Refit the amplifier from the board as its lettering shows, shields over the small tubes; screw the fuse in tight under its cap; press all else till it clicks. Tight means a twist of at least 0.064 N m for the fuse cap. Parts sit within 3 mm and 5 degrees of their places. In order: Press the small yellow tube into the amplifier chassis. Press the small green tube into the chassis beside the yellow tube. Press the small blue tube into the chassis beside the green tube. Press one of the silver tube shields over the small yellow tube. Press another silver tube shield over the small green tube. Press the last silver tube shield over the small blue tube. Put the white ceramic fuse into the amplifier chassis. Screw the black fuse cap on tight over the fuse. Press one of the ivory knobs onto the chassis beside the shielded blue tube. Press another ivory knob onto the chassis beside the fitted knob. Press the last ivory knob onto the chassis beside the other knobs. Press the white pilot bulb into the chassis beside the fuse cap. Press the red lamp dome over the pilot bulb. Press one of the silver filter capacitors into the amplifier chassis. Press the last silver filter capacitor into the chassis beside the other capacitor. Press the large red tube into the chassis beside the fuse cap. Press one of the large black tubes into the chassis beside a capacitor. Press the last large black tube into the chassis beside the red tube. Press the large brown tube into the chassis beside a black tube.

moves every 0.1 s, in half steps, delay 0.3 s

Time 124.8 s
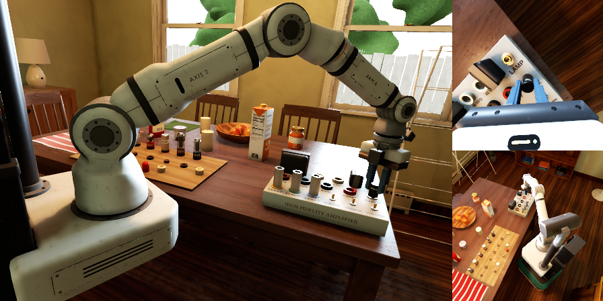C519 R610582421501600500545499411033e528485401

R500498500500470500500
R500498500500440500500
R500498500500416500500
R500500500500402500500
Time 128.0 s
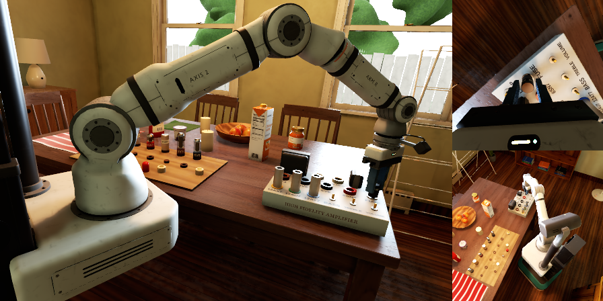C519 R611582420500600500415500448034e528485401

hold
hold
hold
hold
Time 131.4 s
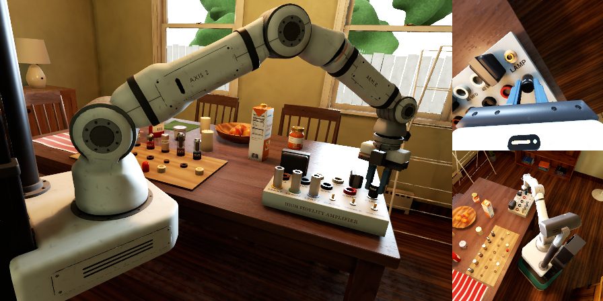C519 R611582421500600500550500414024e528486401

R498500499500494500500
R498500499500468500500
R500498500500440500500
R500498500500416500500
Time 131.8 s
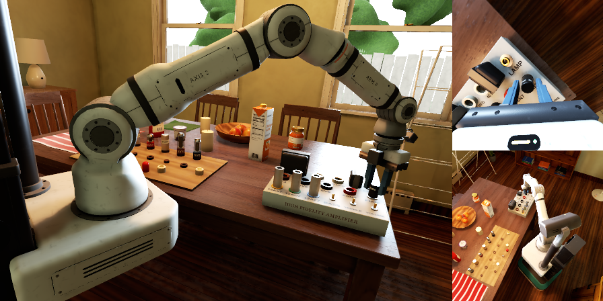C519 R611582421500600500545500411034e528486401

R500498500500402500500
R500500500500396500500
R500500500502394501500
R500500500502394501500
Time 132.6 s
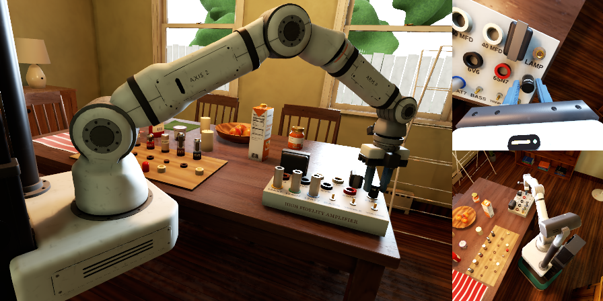C519 R611582420500600500597500525034e528486401

R500500500500394500500
R500500500500394500500
R500500500500394500500
R498500499500394500500
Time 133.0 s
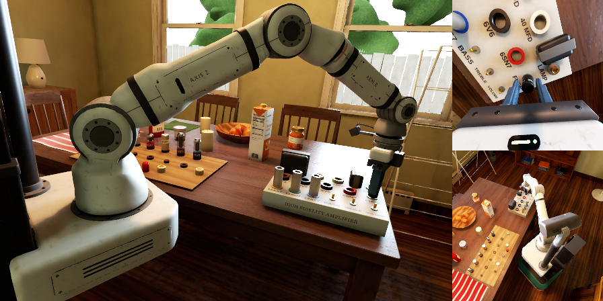C519 R611582421500600500551500586034e528486401

R498498499500394500500
R500498500500394500500
R500500500500394500500
R500500500500394500500
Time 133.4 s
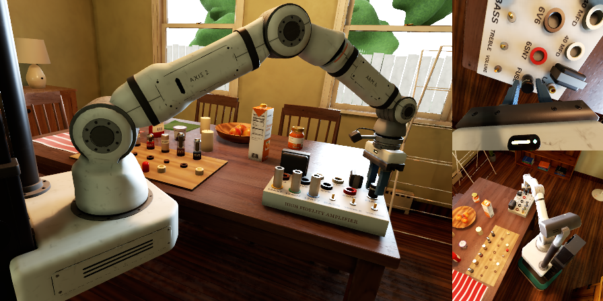C519 R611582421500600500475500597034e528485401

R500500500500394500500
R500498500501396498500
R500500500500396500500
R500498500500394500500
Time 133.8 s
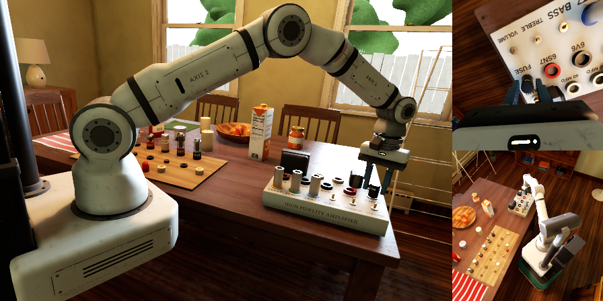C519 R611582421500600500414500551034e528486401

R500500500500394500500
R500500500500394500500
R500500500500396500500
R500500500500408500500
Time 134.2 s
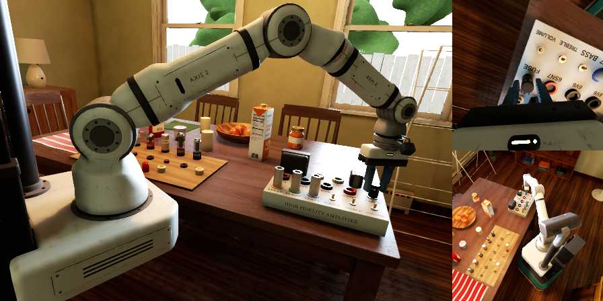C519 R611582421500600500403500476034e528485401

R498500499500424500500
R498498499500454500500
hold
hold
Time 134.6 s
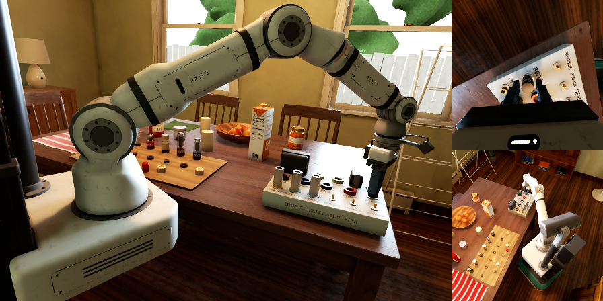C519 R611582421500600500440500420034e528486401

R501500498500502500466
hold
R500500500
hold
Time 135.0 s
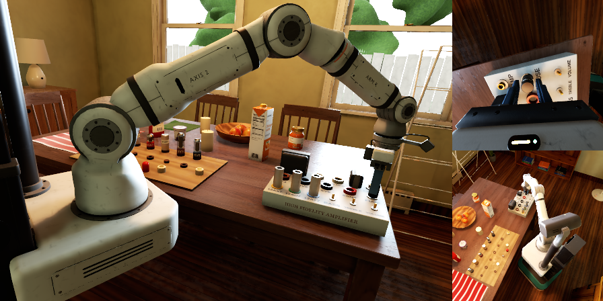C519 R611582421500600500446500416032e528486401

hold
hold
R500500500500530500500
R500500500500562500500
R500500500500584500500
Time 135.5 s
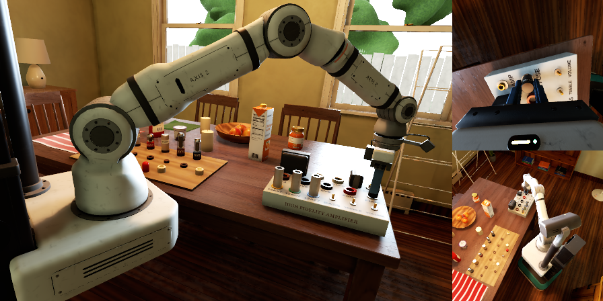C519 R611582421500600500445500416024e528486401

R500500500500596500500
R500500500500604500500
R498500499500604500500
R498500499500604500500
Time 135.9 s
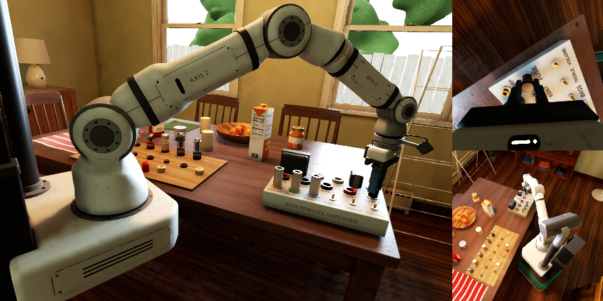C519 R611582421500600500413500451024e528486401

R498500499500604500500
R498500499500604500500
R498500499500604500500
R498500499500606500500
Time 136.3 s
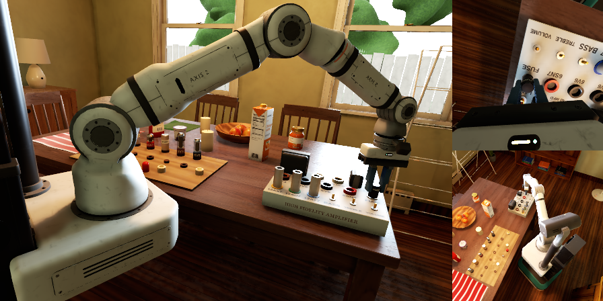C519 R611582421501600500403501525024e528485401

R498500499500606500500
R498500499500604500500
R498500499500604500500
R498500499499604502500
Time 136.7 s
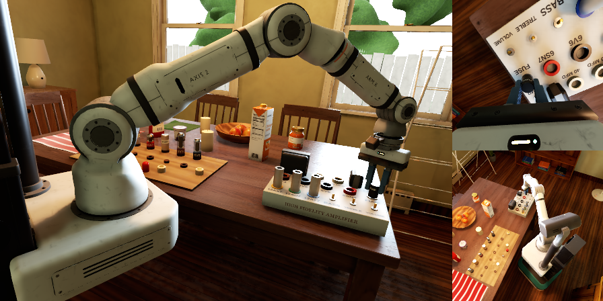C519 R611582421501600500449500586024e528485401

R498500499499604502500
R498500499500604500500
R498500499500604500500
R498500499500604500500
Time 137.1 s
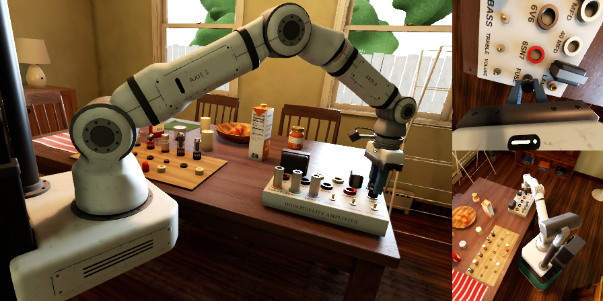C519 R611582421501600500523500597024e528485401

R498500499500606500500
R498500499501606502500
R498500499502604501500
R498500499500604500500
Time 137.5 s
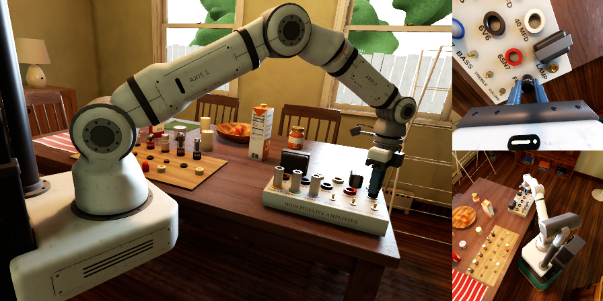C519 R611582421501600499584500554024e528485402

R498502499500602500500
R498502499500592500500
R498500499500576500500
R499500502500546500500
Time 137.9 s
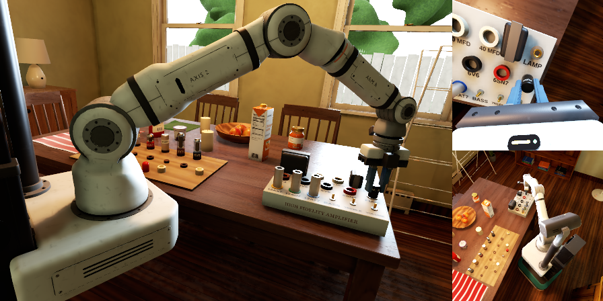C519 R611582421501600499598499480024e528485401

hold
hold
R500500500502502501500
hold
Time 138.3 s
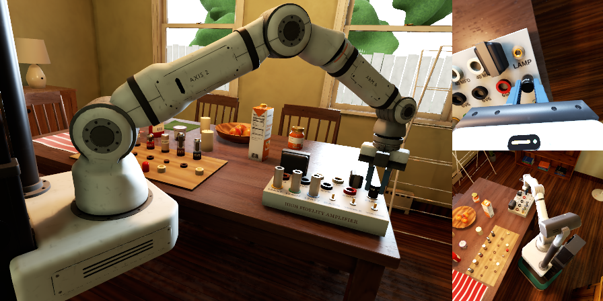C519 R611582420500600499580499440024e528486402

hold
R500500500500500500512
hold
hold
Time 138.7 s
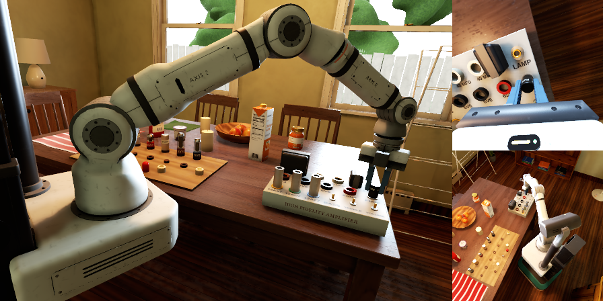C519 R611582420500600500579500439024e528486401

hold
hold
hold
R500486500
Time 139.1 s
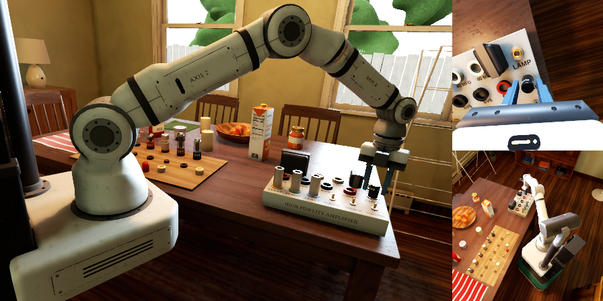C519 R611583421500600500579500439036e528486401

R498470499
R498458499
R493456502500500500510
R466466512500496500500
R430478521500492500500
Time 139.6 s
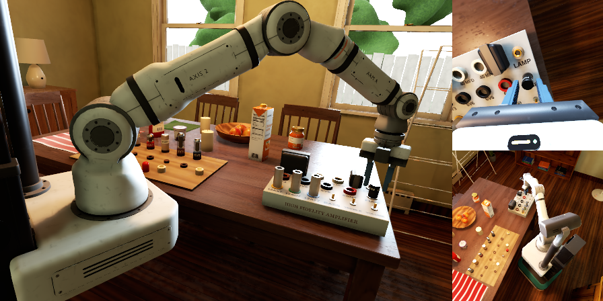C519 R611577420500600500579500439036e527483401

R406486529500488500500
R396490533499484502500
R394494534499482502500
R392496534500480500500
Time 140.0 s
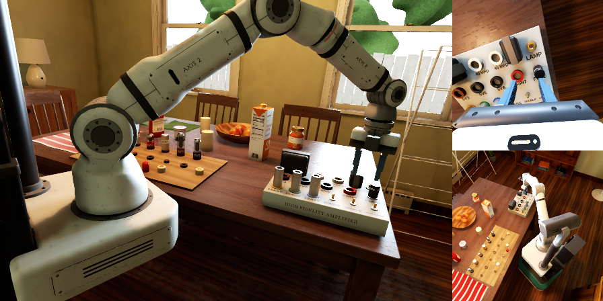C519 R598572425501600500582499443046e518472402

R392496534500478500500
R392496534499478502500
R394498534499478502500
R392498534499476502500
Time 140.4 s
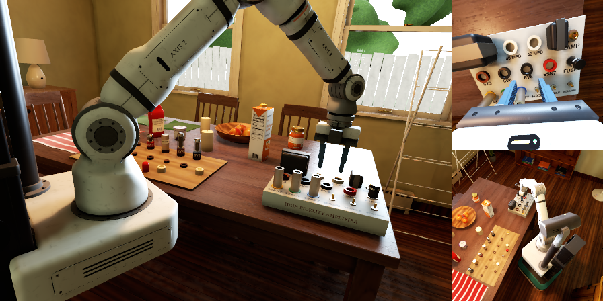C519 R575571432501600500590499456046e503459405

R392498534500474500500
R392498534500474500500
R394498532499474502500
R394498532499474502500
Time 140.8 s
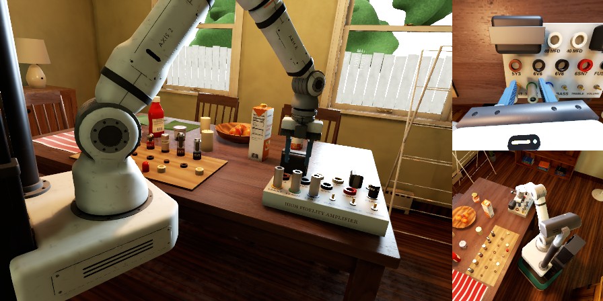C519 R552571440501600499596499473046e490451407

R394500534501472502500
R392500534501472502500
R392500534499472502500
R394498534500472500500
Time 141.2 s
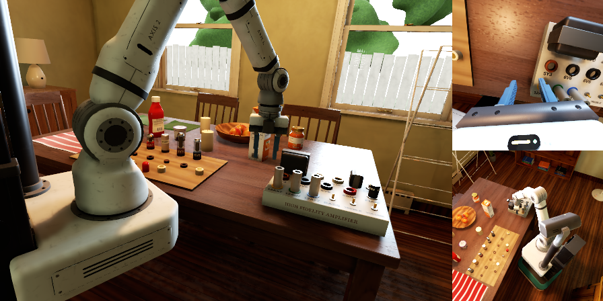C519 R529571447501600499600499493046e477445408

R393498536500472500500
R394500534501472502500
R394500534501470502500
R393500536499472502500
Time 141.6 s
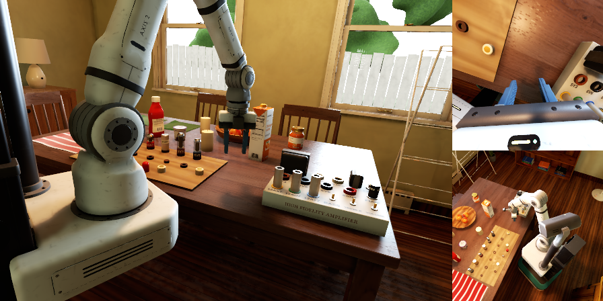C519 R506571455502600499599499514046e466442408

R391500536499472502500
R393502536501472502500
R394502534501472502500
R391502536499474502500
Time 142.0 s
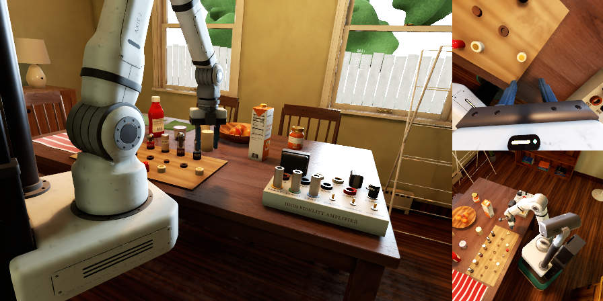C519 R483571462501600499594499534046e457441409

R391504536499476502500
R393504536501476502500
R393506536501476502500
R393508536500476500500
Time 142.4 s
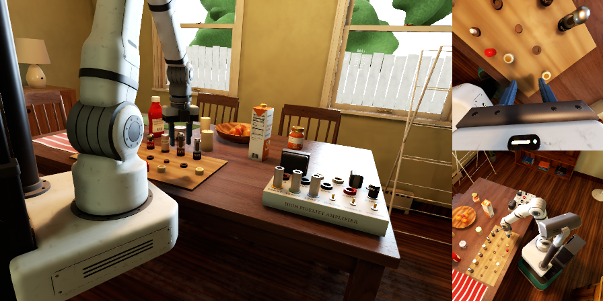C519 R460571470501600499585499552046e449441412

R393510538500478500500
R391512536499478502500
R391516536501480502500
R393520538501482502500
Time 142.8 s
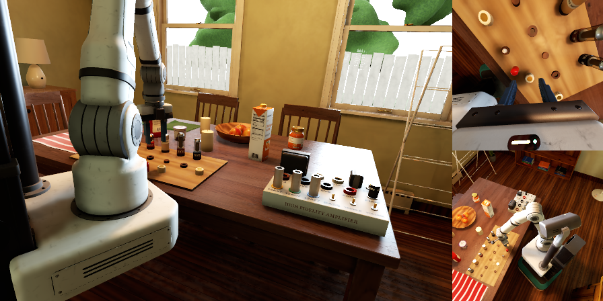C519 R438573477502600500575499566046e441443418

R395526537499484502500
R402534534499488502500
R420546529
R443554522501498502500
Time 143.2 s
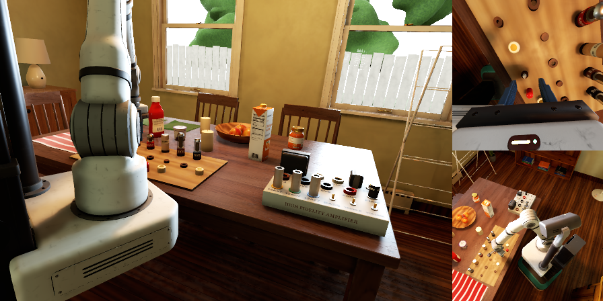C519 R415577484501600500565499576046e430448427

R470548513
R490536506
R499518502
R500506500500500500500
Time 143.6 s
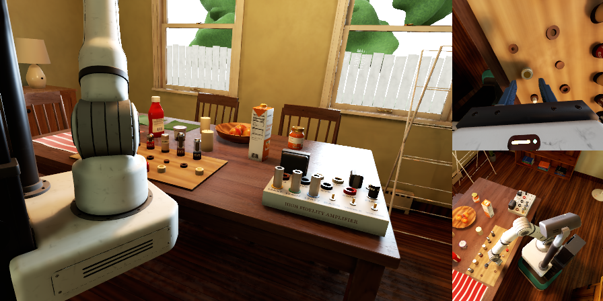C519 R402588489501600500562500578046e422455436

R500500500
hold
hold
hold
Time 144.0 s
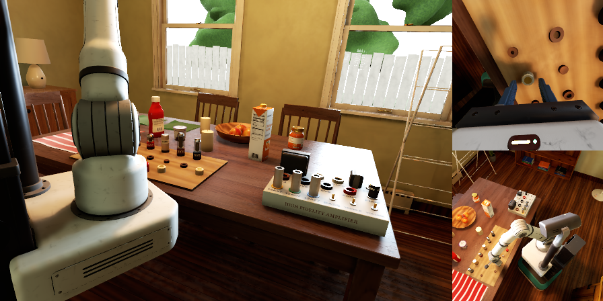C519 R402590489501600500562500578046e421456437

hold
R501508502
R501516502
R499524502
R500528500
R500526500
R500516500
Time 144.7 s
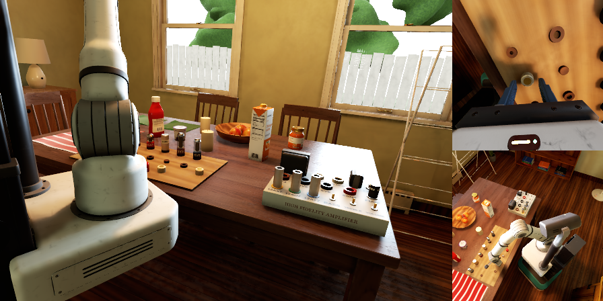C519 R402592489500600500562500578046e421458440

R500506500
R500502500
R500500500500500500460
R500500500500500500460
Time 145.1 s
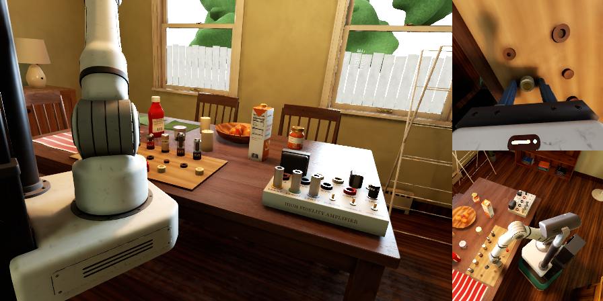C519 R402597489500600500562500578046e420460442

R500500500500500500460
R500500500500500500460
hold
hold
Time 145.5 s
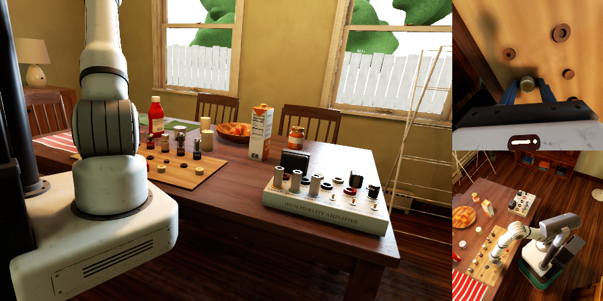C519 R402597489500600500562500578036e420460442

hold
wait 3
R500482500
R502460499
R507432496
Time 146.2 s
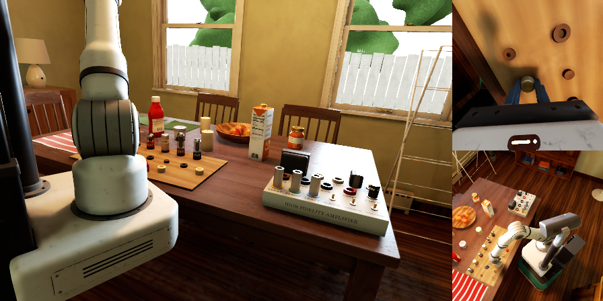C519 R402597489500600500562500578028e420460442

R516412494
R537406487
R557414478500498500500
R578432471
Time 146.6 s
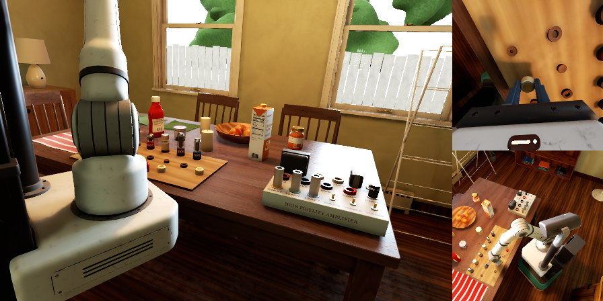C519 R404584489500600500562500578028e424453433

R592450466498496499500
R598468464498496499500
R603480463
R603488461501496498500
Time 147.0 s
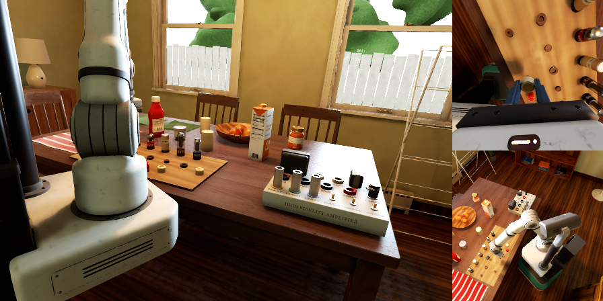C519 R420569483500600500561500579028e434444419

R606496459501494498500
R606500459501494498500
R605502461499496498500
R606500459499496498500
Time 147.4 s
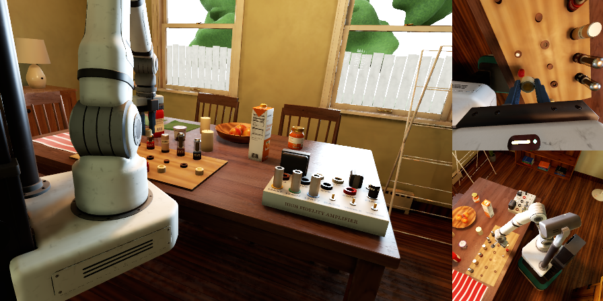C519 R441566474500600501559500581028e443440410

R606500459499494498500
R606500459501494498500
R606502459501494498500
R606502459498494499500
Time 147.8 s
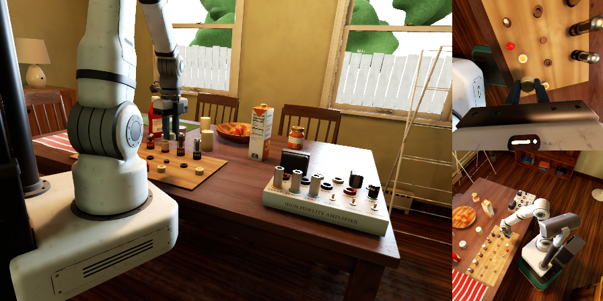C519 R464566465500600500556500583028e449438404

R606502459498494499500
R606502457499494498500
R604500457
R604500457501496498500
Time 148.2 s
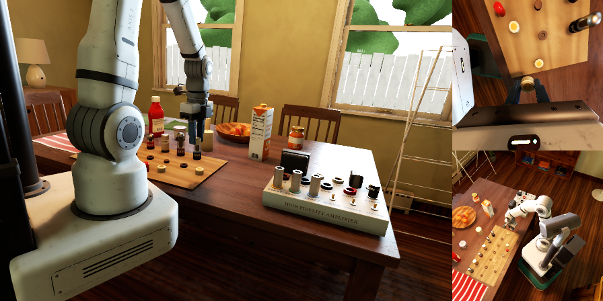C519 R486566457499600500552500585028e455439402

R606502457501494498500
R607502455499494498500
R605500455499494498500
R604500457498494499500
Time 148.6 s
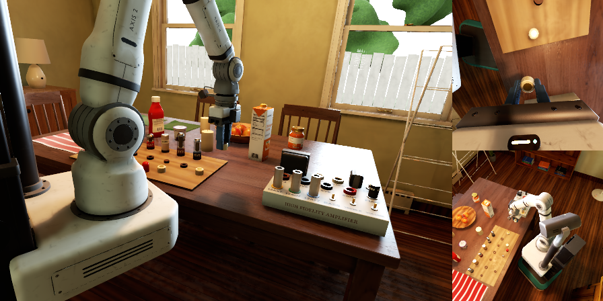C519 R508566447500600501549499587028e463440401

R606502457498494499500
R607502455
R605502453501496498500
R605502453501494498500
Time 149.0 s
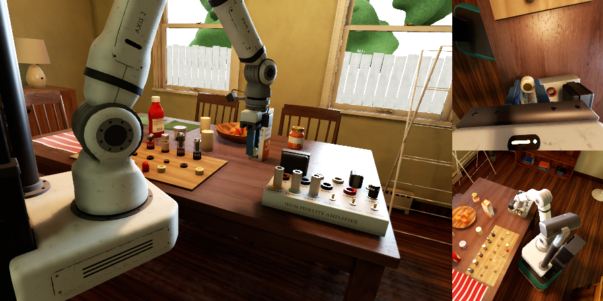C519 R530566437500600500545500589028e474442401

R605502455
R605502455498496499500
R605502455499496498500
R603508454501496498500
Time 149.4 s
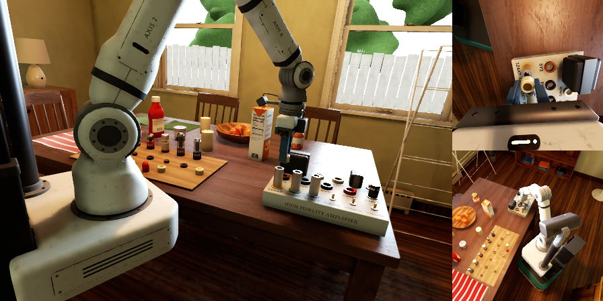C519 R552566427500600500543500590028e486447399

R596518457
R575536466
R549552478
R523550490
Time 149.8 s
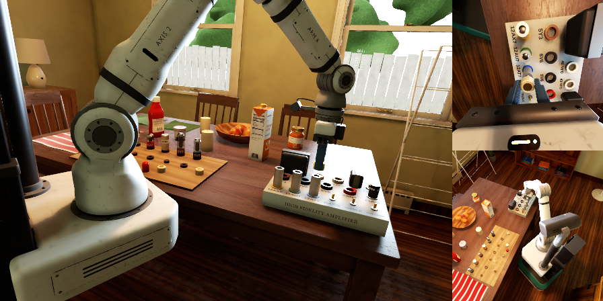C519 R573567417500600500540500591028e500455397

R507536498
R500518500
hold
hold
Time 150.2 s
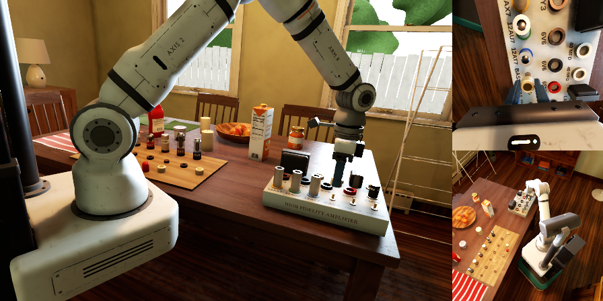C519 R580577414500600500540500591028e508461397

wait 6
R498506499498500499500
R498514501
R499520502
R500520500
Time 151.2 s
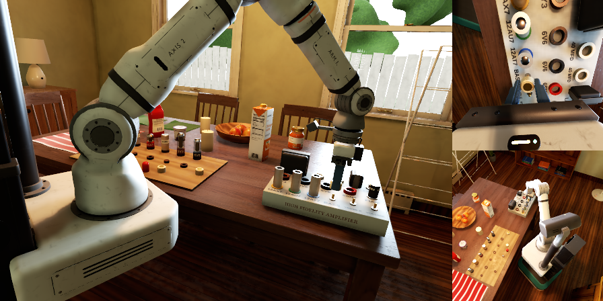C519 R580578414501600500540500591028e509461397

R500516500
R500514500
R500514500
R500516500
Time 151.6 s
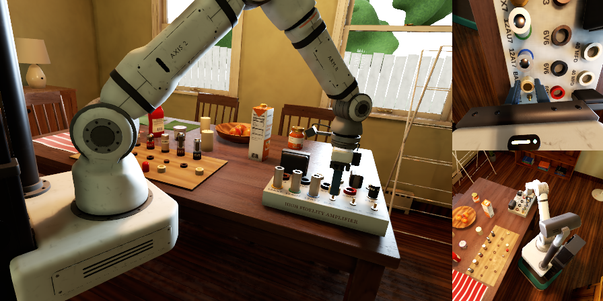C519 R580582415501600499540500591028e510463398

R500516500
R500518500
R500518500
R500524500
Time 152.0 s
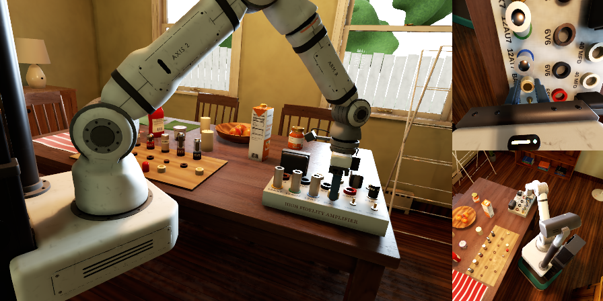C519 R580585415501600499540500591028e512465399

hold
hold
R500510500
R500498500
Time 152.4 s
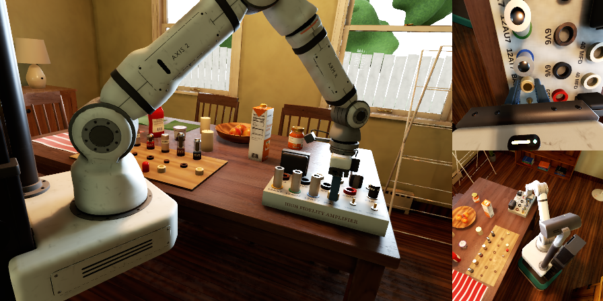C519 R580586415502600499540500591028e512465399

R500496500
hold
hold
hold
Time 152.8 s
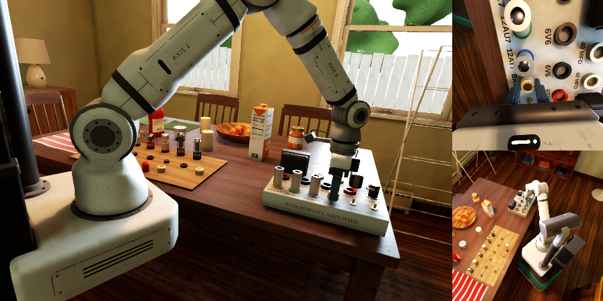C519 R580586415501600499540500591028e512465398

hold
R500498500
R500500500498500499512
hold
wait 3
